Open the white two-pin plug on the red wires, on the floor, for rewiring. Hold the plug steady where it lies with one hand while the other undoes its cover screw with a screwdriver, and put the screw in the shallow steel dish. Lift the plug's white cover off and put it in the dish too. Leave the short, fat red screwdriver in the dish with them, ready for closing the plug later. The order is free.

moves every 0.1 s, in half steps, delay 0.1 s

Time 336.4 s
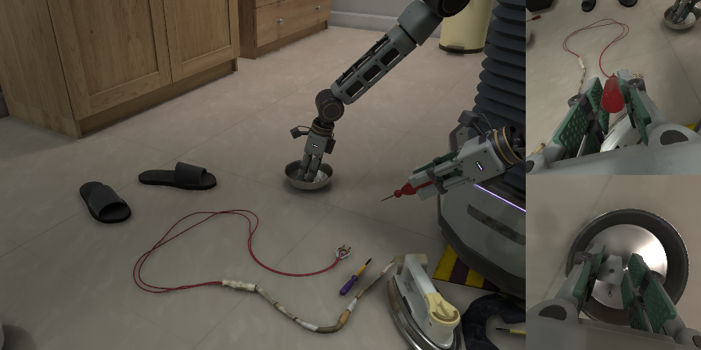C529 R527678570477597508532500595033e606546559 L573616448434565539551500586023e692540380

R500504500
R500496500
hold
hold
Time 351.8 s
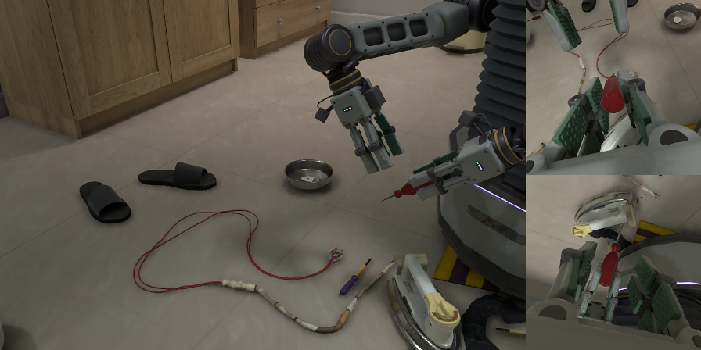C529 R554607459547584473551500586053e612549526 L573616448434565539551500586023e692540380

R506502499
R510510497
R517522493
R522530490
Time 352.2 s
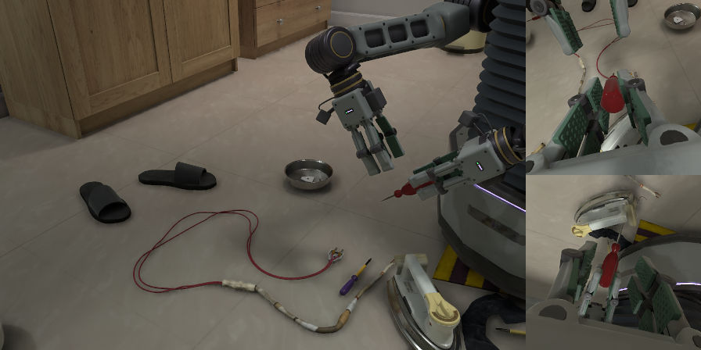C529 R555608459547584473551500586053e613550526 L573616448434565539551500586023e692540380

R525536488
R527538487
R524536486
R523532487
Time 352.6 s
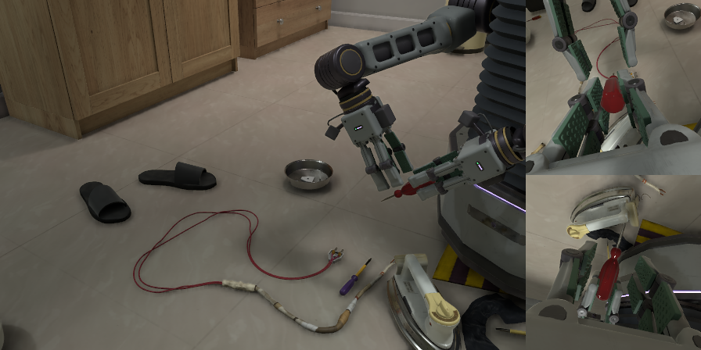C529 R560617456547584473551500586053e615550525 L573616448434565539551500586023e692540380

R518524492
R511514496
R505504497
R502500499
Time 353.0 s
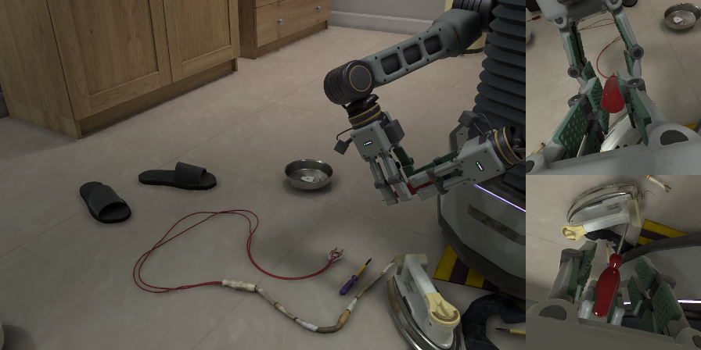C529 R564623454547584473551500586053e617550524 L573616448434565539551500586023e692540380

hold
hold
R499492503499500498486
R498490504499500498481
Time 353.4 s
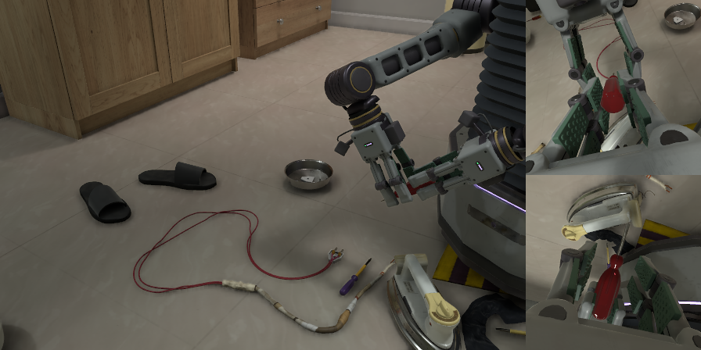C529 R564623454547584473551500586053e617550524 L573616448434565539551500586023e692540380

R497492502
hold
hold
R501496502500500500466
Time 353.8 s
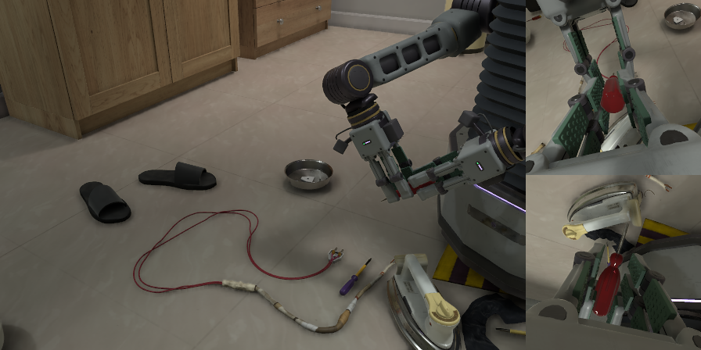C529 R563622454548583472551500586034e617550524 L573616448434565539551500586023e692540380

hold
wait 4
L500498500500500500529
hold
hold
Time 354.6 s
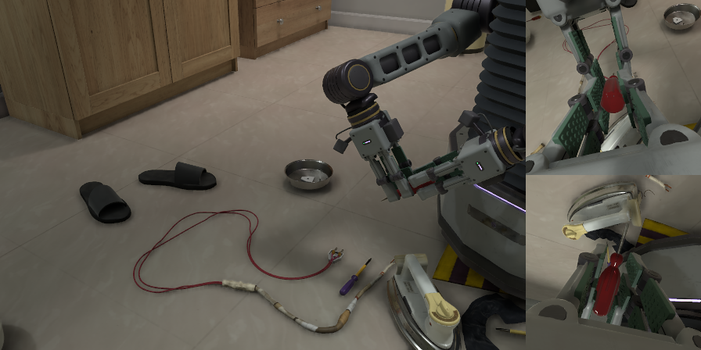C529 R563622454548583472551500586028e617550525 L573616448434564539551500586023e691540380

hold
hold
hold
hold
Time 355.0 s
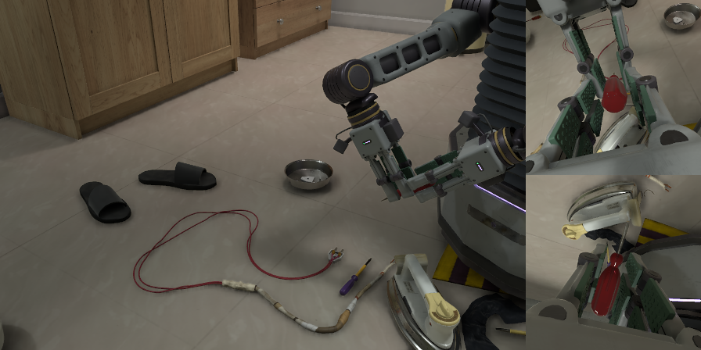C529 R563622454548583472551500586028e617550525 L573616448434565539551500586050e691540380

hold
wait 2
R491502505 L508490498
R481508511 L517482493
R468516521 L526472485
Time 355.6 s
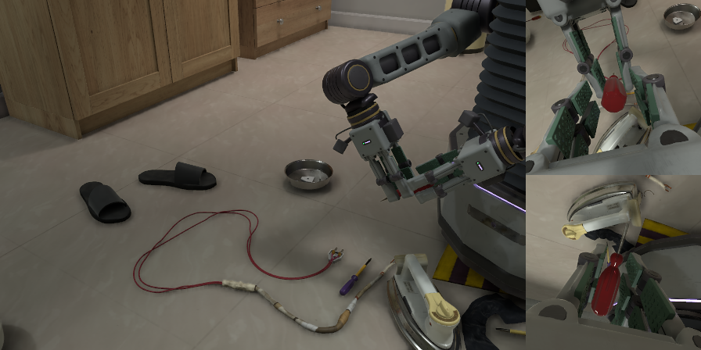C529 R563622455548583472551500586028e616550525 L573616448434564539551500586052e692539380

R458522531499500503500 L535464480
R456526548502500508500 L545462470
R460526562504498511500 L551460460
R469528582507496517500 L553462451
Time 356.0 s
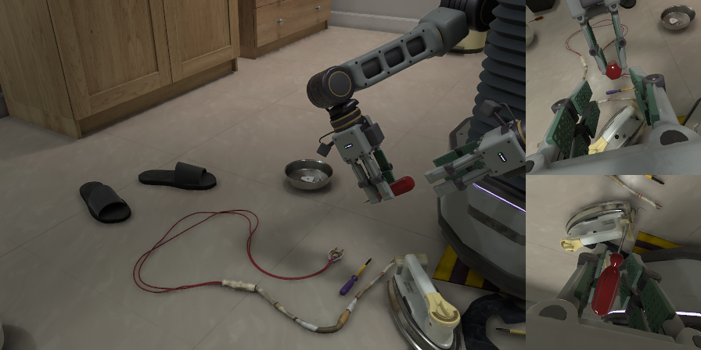C529 R555627461546584473550500586028e610549526 L580609443434565539551500586052e700536374

R478526595509496520500 L551466448
R481526600510496522500 L541474458
R481526603510494522500 L528484472
R482526605510494522500 L514492488
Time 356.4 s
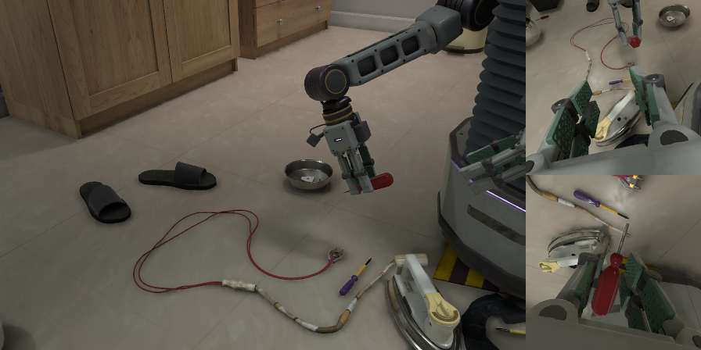C529 R549634481535592479548502588028e613550538 L591602433434565539550500586052e710526364

R482526602511494524500
R482526602511494524500 L500496500
R481526603508496523500
R481526603508496523500
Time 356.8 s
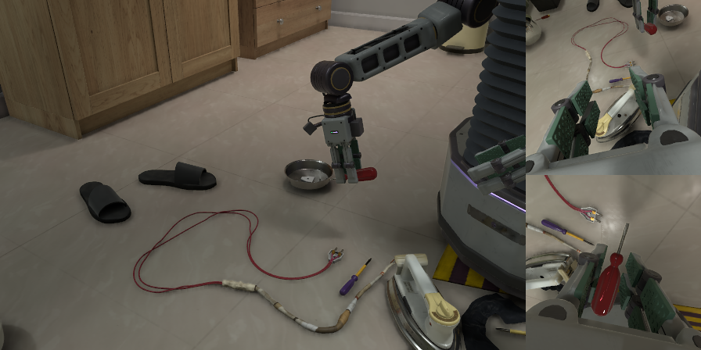C529 R545640503519597489543502590028e619551551 L592602431434564539551499586052e711525363

R482526605511494524500
R481526603511494524500
R481524603511496524500
R481524603510496522500
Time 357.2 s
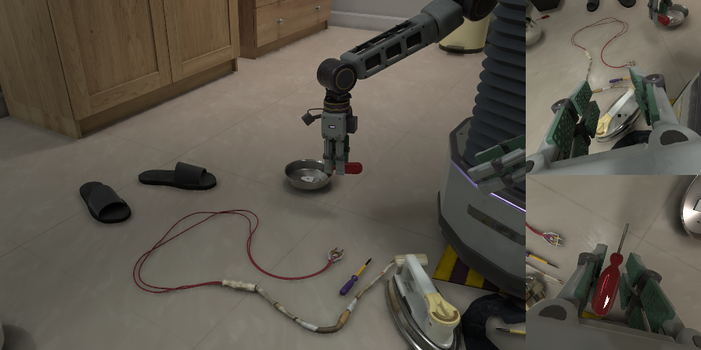C529 R541646526503600496539502592028e624549563 L592602431434564539551500586052e711525363

R483524604510494522500
R481524603509494525500
R482526602509496525500
R483526595509496520500
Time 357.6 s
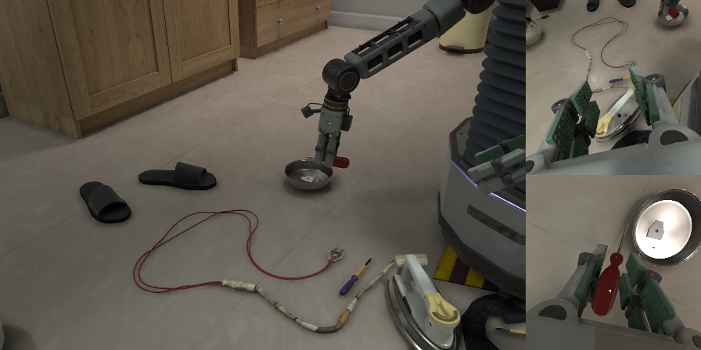C529 R536652548486599503535502594028e628546572 L592602431434565539551500586052e711525363

R482526589508496514500
R480530578505498509500
R479530567
R481528559501500502500
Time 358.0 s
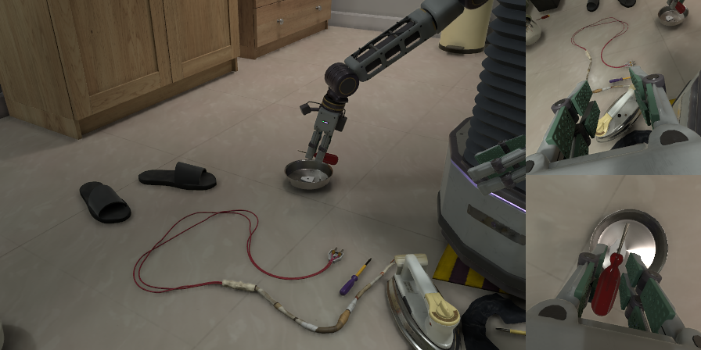C529 R533658566475597508532501595028e627544576 L592602431434565539551500586052e711525363

R481526552501500502500
R486520540
R490510527
R497502511
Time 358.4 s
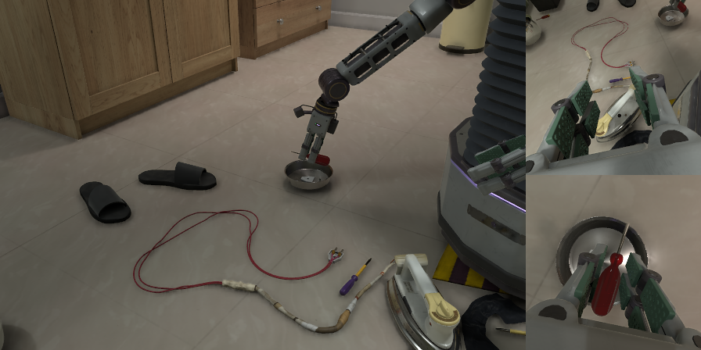C529 R528665579474596508532501595028e619543575 L592602431434565539551500586052e711525363

hold
R502496499
hold
R500498500
R500502500
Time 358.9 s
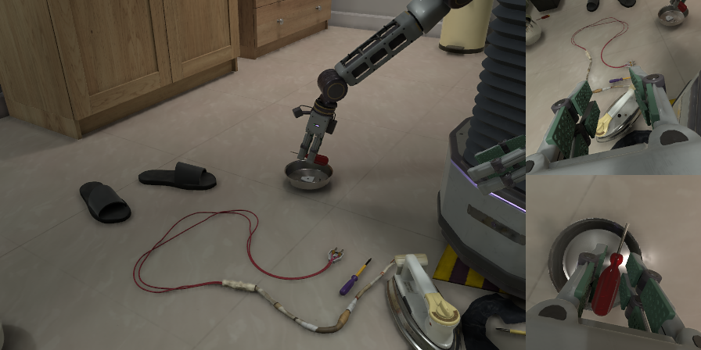C529 R528666580474596508532500595028e617543575 L592602431434565539551500586052e711525363

R500508500
R500518500
R500524500
R500528500
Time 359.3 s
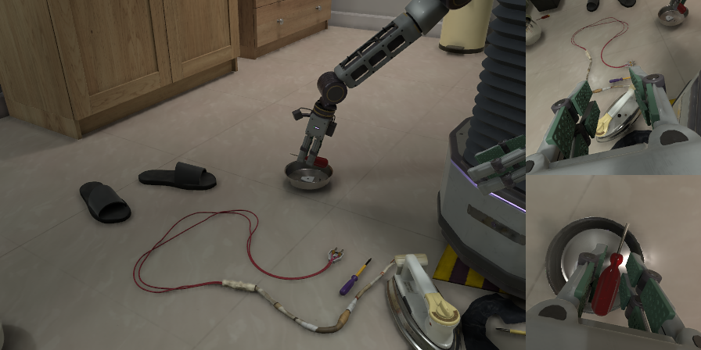C529 R528669580474596508532501595028e615544573 L592602431434565539551500586052e711525363

R501526502
R498518501502502499500
R500510500
R500504500
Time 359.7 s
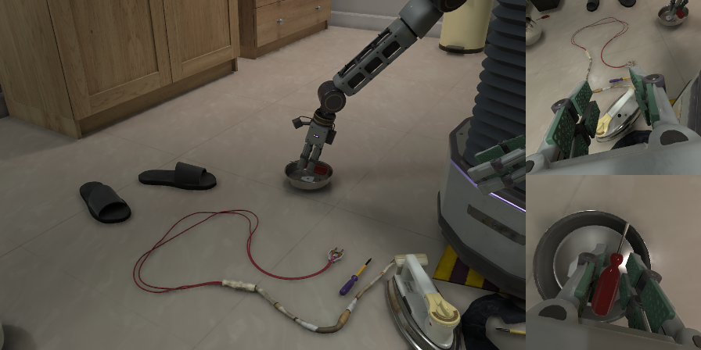C529 R528675580474596509533500594028e608544567 L592602431434565539551500586052e711525363

hold
hold
hold
R500498500
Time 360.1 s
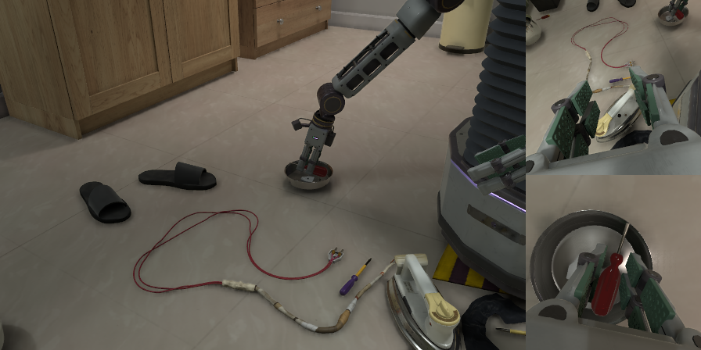C529 R528676580475596509533500594028e607544566 L592602431434565539551500586052e711525363

R501502502
R500504500
R500504500
R502496499
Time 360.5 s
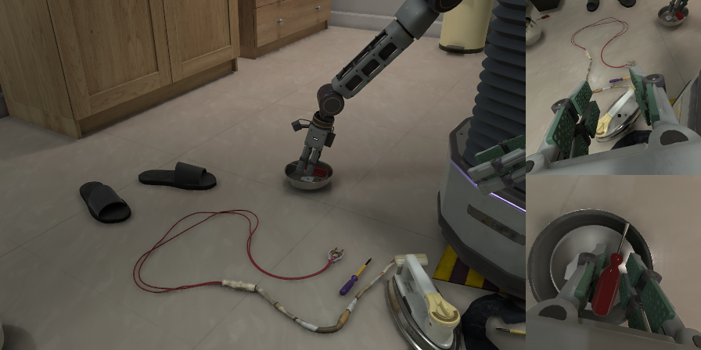C529 R528677580475596509533500594028e605544565 L592602431434565539551500586052e711525363

hold
hold
hold
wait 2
R500496500500500500511
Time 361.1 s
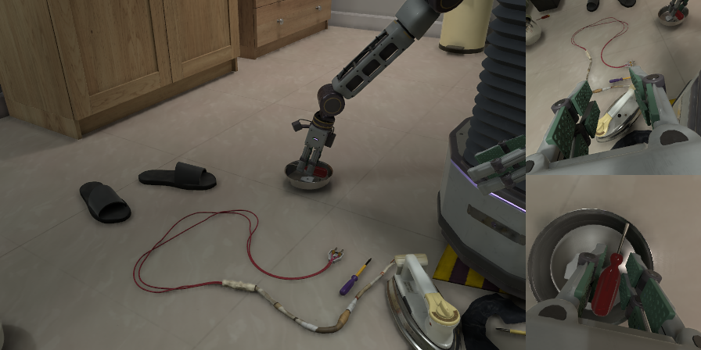C529 R528677580475596509533500594028e606544565 L592602431434565539551500586052e711525363

hold
hold
hold
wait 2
R500488500
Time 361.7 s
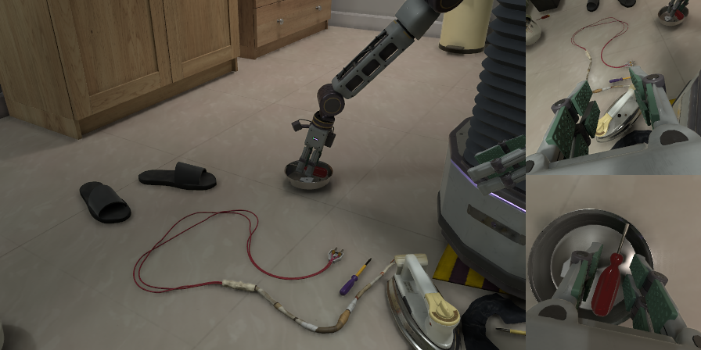C529 R528677580475596509533500594039e605544565 L592602431434565539551500586052e711525363

R500478500
R502466499
R503454498498500501540
R503444498498500501540
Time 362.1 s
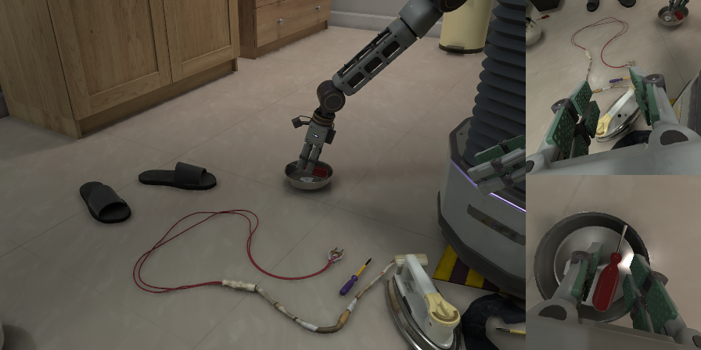C529 R528673580475596509533500594039e611544569 L592602431434565539551500586052e711525363

R503436498500500500540
R507428496500498500540
R511422496500498500539
R511420496
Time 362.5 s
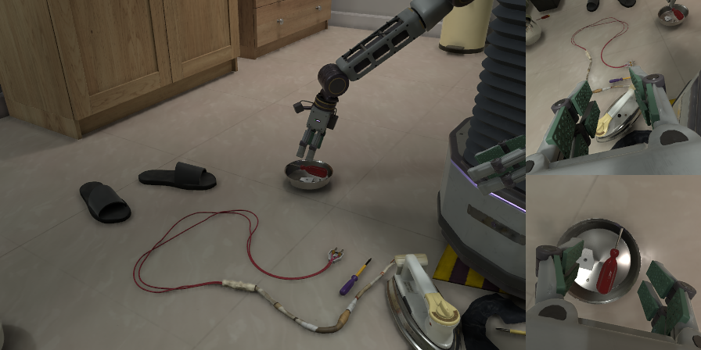C529 R529660580475596509533500594092e622542579 L592602431434565539551500586052e711525363

R511418496
R513420495
R511426496
R508442498
